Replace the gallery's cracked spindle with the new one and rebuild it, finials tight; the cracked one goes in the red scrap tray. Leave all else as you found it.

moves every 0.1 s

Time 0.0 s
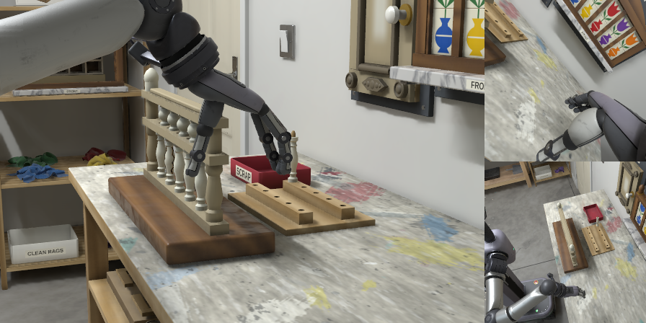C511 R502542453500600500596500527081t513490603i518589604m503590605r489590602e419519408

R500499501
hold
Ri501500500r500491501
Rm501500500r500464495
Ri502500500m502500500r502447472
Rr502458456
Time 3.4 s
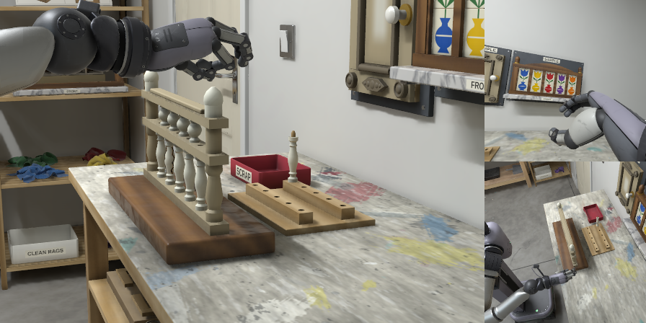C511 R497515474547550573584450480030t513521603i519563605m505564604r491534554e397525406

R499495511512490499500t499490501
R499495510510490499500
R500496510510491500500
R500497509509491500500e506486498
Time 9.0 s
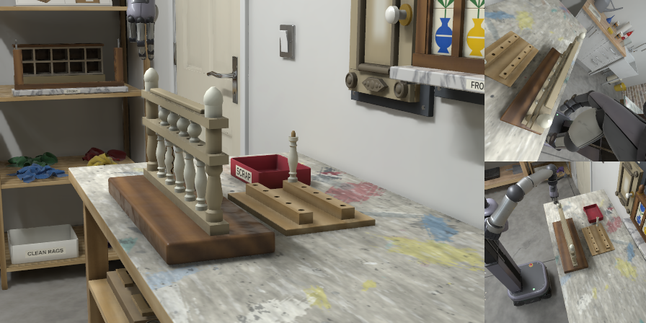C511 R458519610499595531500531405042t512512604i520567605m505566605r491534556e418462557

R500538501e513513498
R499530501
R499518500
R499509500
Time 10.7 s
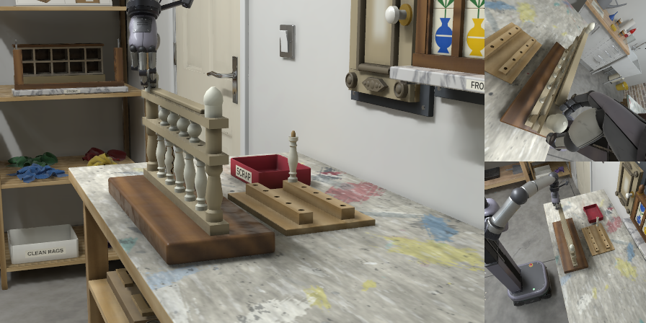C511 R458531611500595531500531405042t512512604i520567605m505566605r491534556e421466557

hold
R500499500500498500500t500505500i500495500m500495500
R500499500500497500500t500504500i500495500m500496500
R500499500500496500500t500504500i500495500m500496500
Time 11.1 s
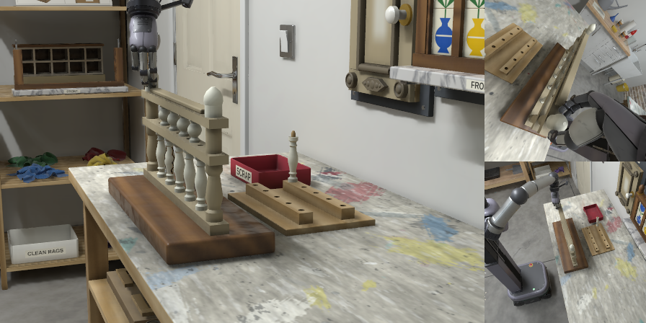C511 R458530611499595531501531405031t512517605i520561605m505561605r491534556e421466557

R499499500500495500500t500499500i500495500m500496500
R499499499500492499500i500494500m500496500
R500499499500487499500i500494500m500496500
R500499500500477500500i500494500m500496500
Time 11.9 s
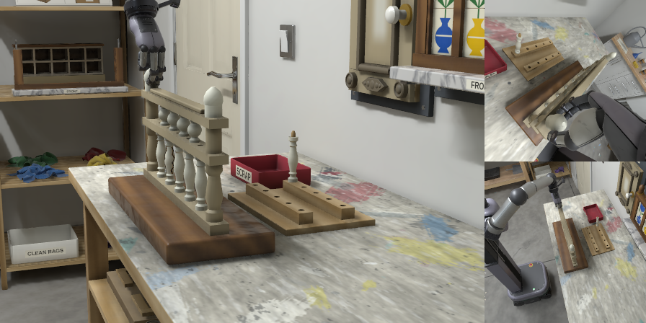C511 R458530610486595527543531415025t513515605i520554606m505553605r491534556e422464552

Rt502522495i498487496m500492496r500500497
R499499501t502524493i497485495m499490496
Rt501518495i498487496m499493497
Rt501520494i498486495m499491496r500500498
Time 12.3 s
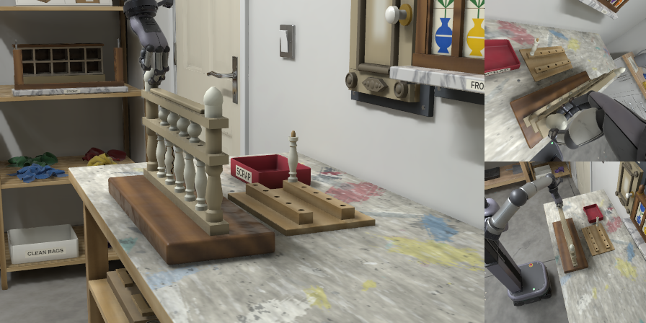C511 R459530611482595525556531423021t513519604i520553606m505552605r491534553e423464551

Rt501521494r500500498
R499499500501498500500t501523493i497484494m500490496r500500498
R499499501501490500500t501525492r500500498
R500499501501479500500i496484494r500500498
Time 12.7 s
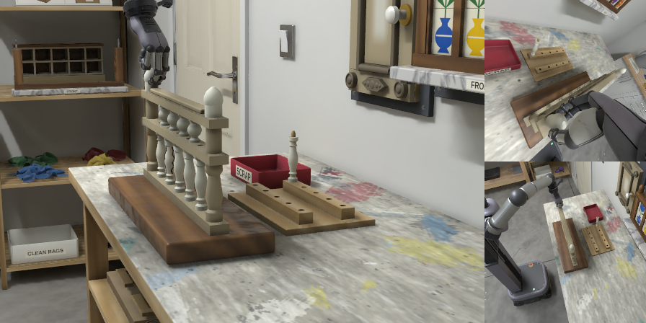C511 R459530611481595524558531425021t513519604i521552606m505552604r491534550e423463550

R500499502500463500500r500501498e502496487
R500499503500449500500
R500499503500439500500
R499499503500434500500r500501499
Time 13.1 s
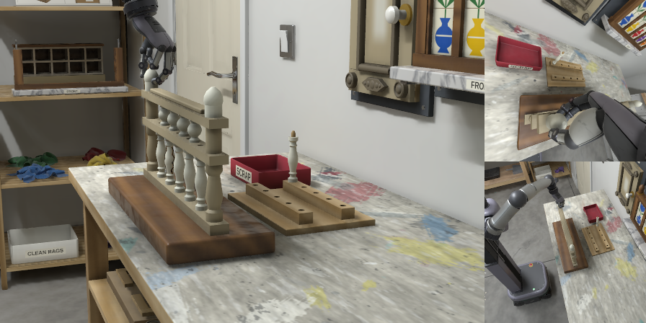C511 R459530611472595513586531459021t513519604i520553606m504552604r491535548e424463545

R498499503500432500500
R497499503500432500500
R496499503500432500500
R495499502500432501500
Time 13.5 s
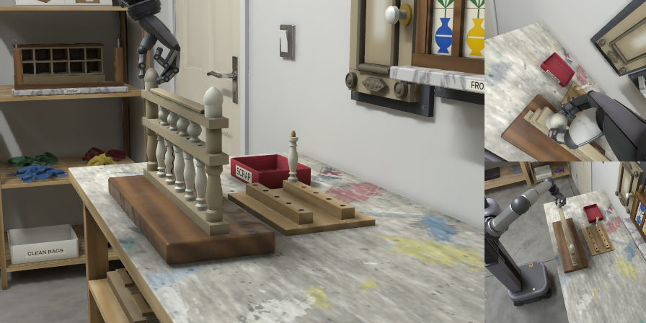C511 R459530611471595490591531528021t514519604i520553606m504552605r491536548e429466537

R494499501500432501500e516523482
R494499501500435501500e515524486
R495499500501452500500t500524492i497481493r500501499e511518491
hold
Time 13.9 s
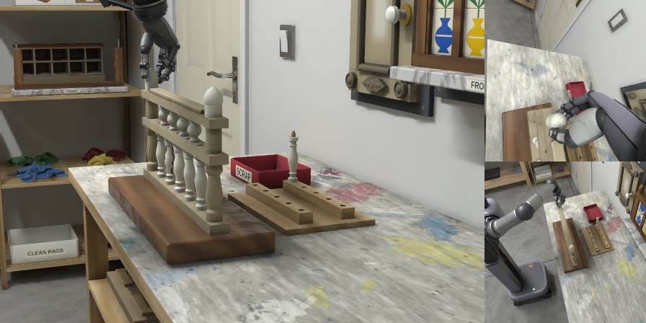C511 R459530612483595474552531579021t513520604i520554606m504553605r491536547e434473532

hold
hold
R497500497499499501500
hold
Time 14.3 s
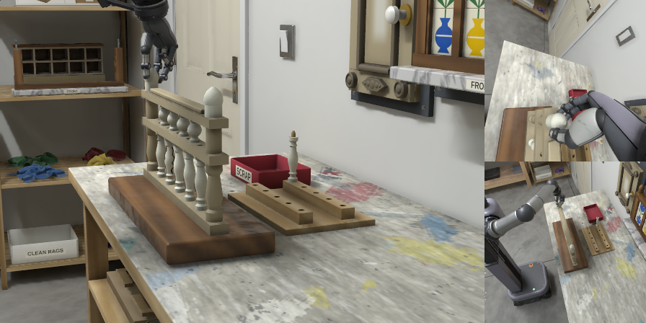C511 R459530612487595473544530585021t513520604i520554606m504553605r491537547e435474532

hold
R497500497499503501500t500518495i498485495m500491497
R497500497499506501500t500506499i499495499m500497499
R498500497499516501500t500499500i500501500m500501500
R499500496499528501500t500498500i499502500m500502500
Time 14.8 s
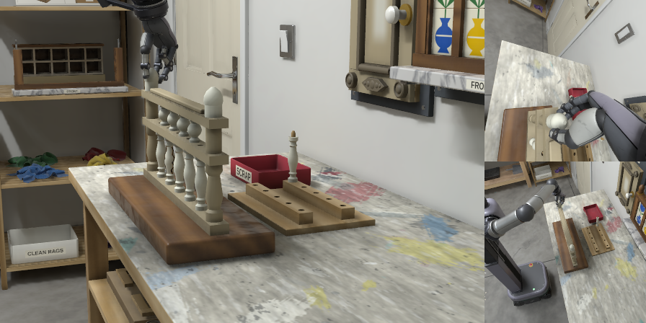C511 R459530612485595474548530582023t512519604i521556607m504555605r491537547e434473532

R499500496499546501500t501497500i499503500m500502500
R500500496500561501500t501495500i499503500m500502500
R500500496500571500500t500495500i499508498m500507499r500499504
R501499496500576500500t500497500m501508499r500497505e479477525
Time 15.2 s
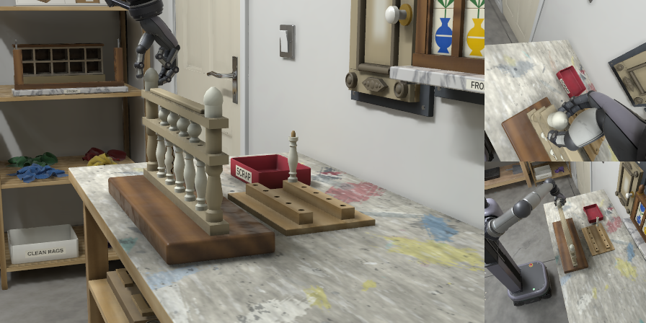C511 R458530611472595486584532543033t513515604i520561606m504559605r491536548e431468535

R500499496499578499500t500499500m501505499r500498505
R500499497500578499500t500501500i501500500m501501500r500499504
R499499497499578499500r500500504
R498499497500578499500
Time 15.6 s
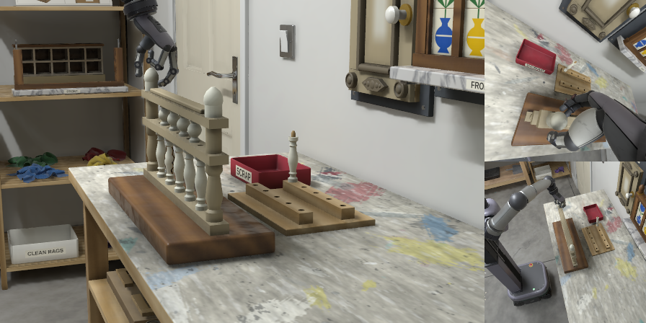C511 R458530611470595511588532466037t513515604i520565605m505564605r491534554e425463544

R497499497500578499500i500499500
R496499498499578499500e491506529
R495499498499578500500e493509528
R495499500499577500500
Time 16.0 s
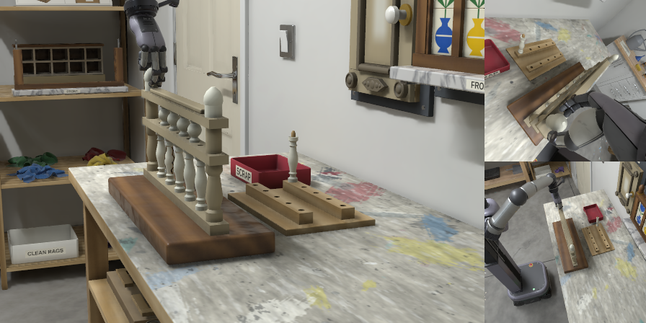C511 R458530611489595530532531411036t513515604i520564605m505564605r491534555e422464553

R495499501500577500500e504516515
R495499501500577500500e510519507
R496500501499578500500e515521500
R496500501499578500500e518522493
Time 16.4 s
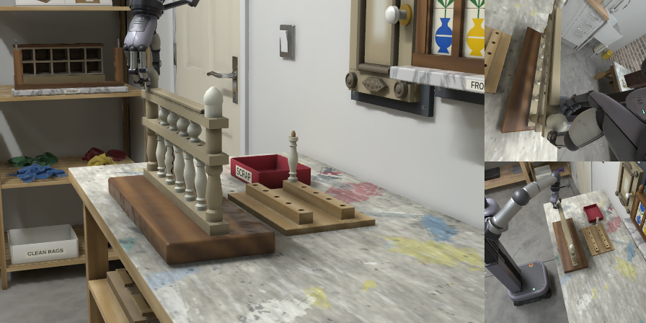C511 R458530611515595528455532417036t513515604i520564605m505564605r491534555e424470557

R497500502499578500500e520521487
R497499502499578500500e520518481
R498499503500578500500e518514477
R498499503500578500500e516510473
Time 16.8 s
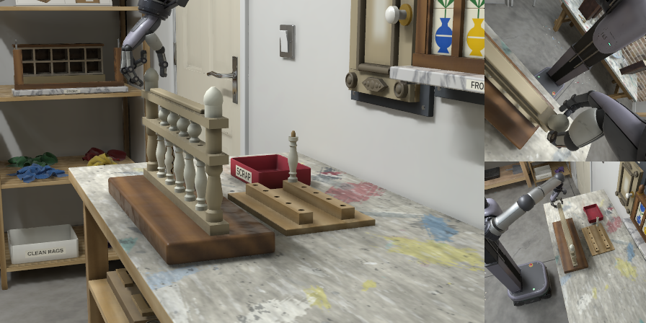C511 R458530611531595507408532479036t513515604i520564605m505564605r491534555e430476552

R499499504500578501500
R500499503500578501500e507495472
R501498503500578501500e505491471
R501499503500578500500
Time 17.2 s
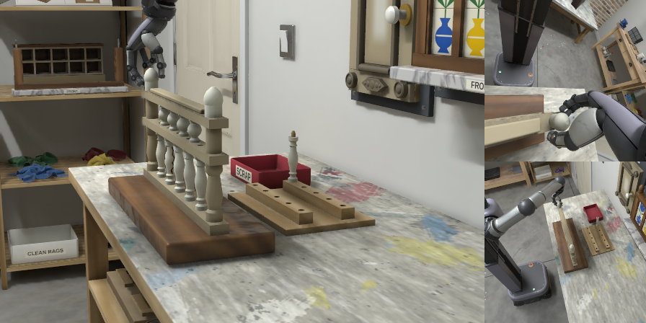C511 R458530611526595481423532555036t513515604i520564605m505564605r491534555e433475544

R501498503501578500500
R501499502501574500500
R501499501501554500500
R500499501501532501500
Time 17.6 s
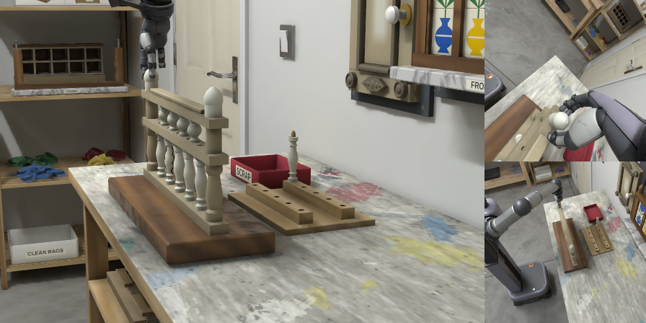C511 R458530611505595469485531594036t513515604i520564605m505564605r491534555e430468538

hold
hold
R499499500500501500500
hold
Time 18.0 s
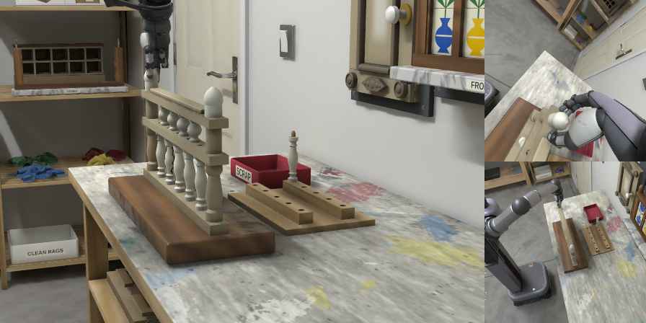C511 R458530611501595469496531595036t513515604i520564605m505564605r491534555e430467538

Rt500504500i500496500m500496500
R499499501i500495500
R498499502500499500500t500504500m500496500
R498500502500498500500t500504500i500496500m500496500
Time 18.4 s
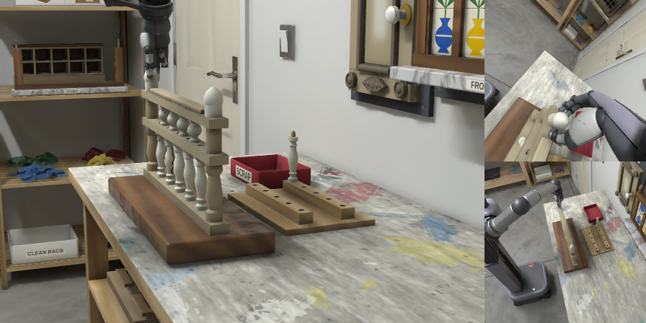C511 R458530612501595469496531595028t513519604i520559605m505560605r491534555e430467538

R498500502500497500500i500495500m500496500
R499499501500496500500t500504500m500498500
R499499501500495500500t500499500m500501500
R498499500500492500500t500506498i499498499m500498499
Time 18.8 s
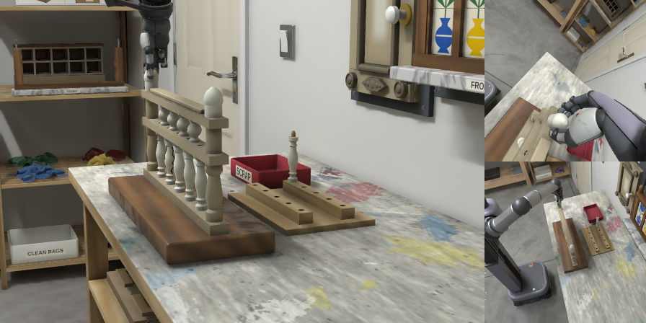C511 R458530612502595469492531595025t513520605i520557605m505558605r491534555e430467538

R498499500500487499500t501512497i499495499m500494498r500500497
R498499500500478499500
R497499500500466500500t500511498
R496499500500449500500i499494499r500500498
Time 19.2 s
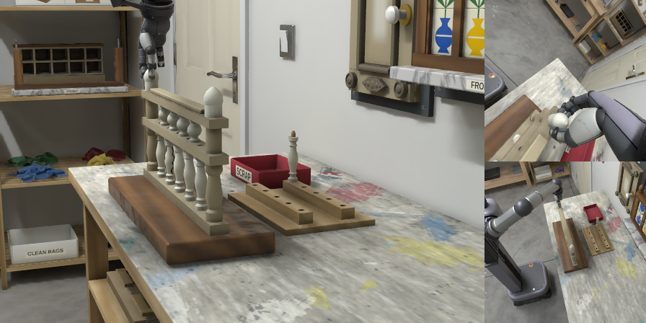C511 R458530612511595471468531589022t514522604i520556605m505557605r491534552e431470538

R496499499500435500500i499494498r500500498
R496499498500425500500t499511497r500500498
R496499497500420500500
R497499497500418500500r500500498
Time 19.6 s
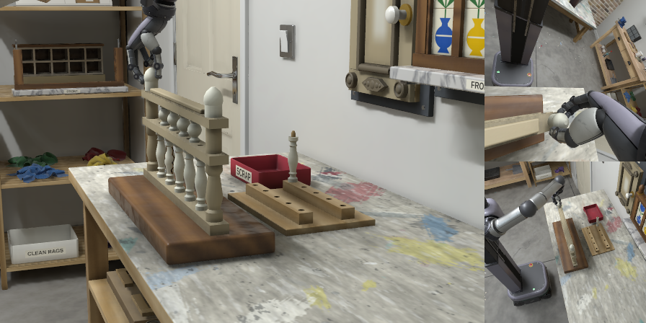C511 R458530612527595484418531549022t513522604i520556605m505557605r491534550e434478544

R498499497500418500500
R498499496500418500500t500512497r500501498
R499499496500418500500t500513497m500494499r500501498
R500499497500417500500t500514496m500494498
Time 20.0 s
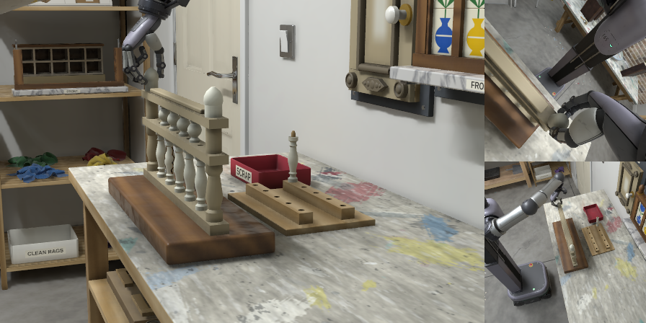C511 R458530611528595515415532457022t513522604i520556605m505557605r491535548e433481551

R500499497499417500500i499493499r500501499
R501499498499417500500t500515496m500493498
R501499498499418500500t500516495i499493498
R502499499500418500500
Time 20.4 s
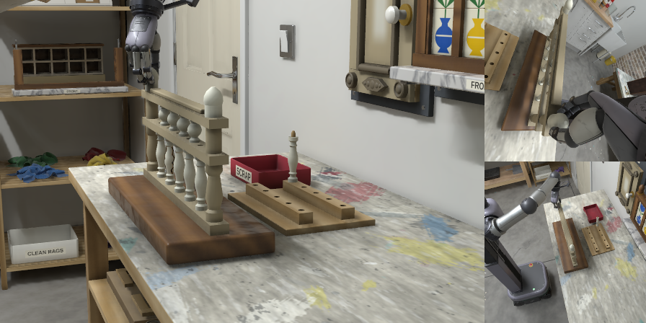C511 R458530611510595530471531410022t513521604i520555605m505556605r491536547e432480552

R502499500500418500500
R502499501500417500500
R502499501500417500500
R501499502500417500500
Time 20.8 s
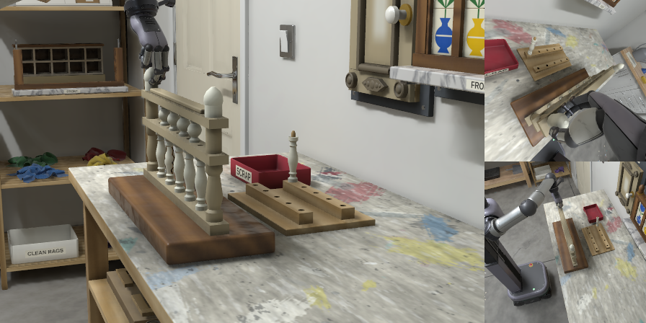C511 R458530611479595524560531427022t514522604i520556605m505556605r491536547e433478546

R501499502500418499500
R500499503501418499500
R499499503501417500500
R498499503501417500500
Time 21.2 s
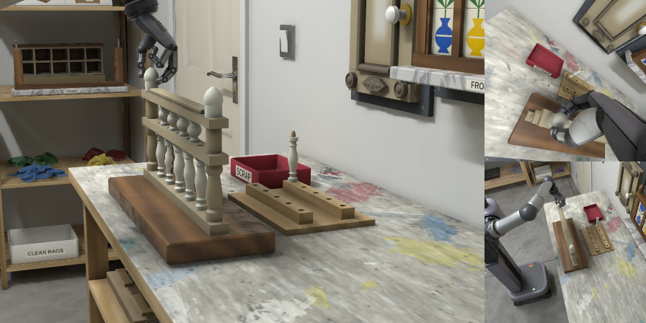C511 R458530612468595499595532501022t514522604i520556605m505557605r491536547e436479537

R498499503501417500500
R497499503501417500500t498516495m500493497
R497499503501422500500
R497499502501443500500
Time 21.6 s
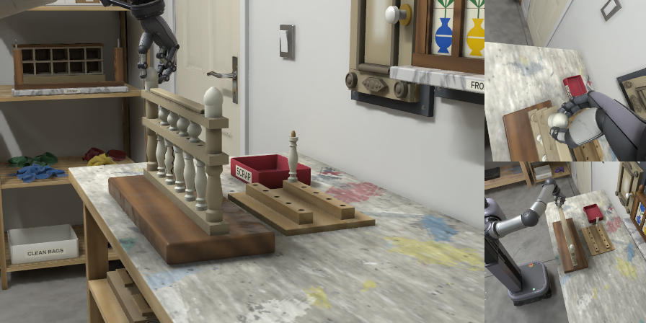C511 R458530612480595475560532573022t513522604i520556605m505557605r491536547e439484532

R498499501501467500500
hold
R499499500501495500500
hold
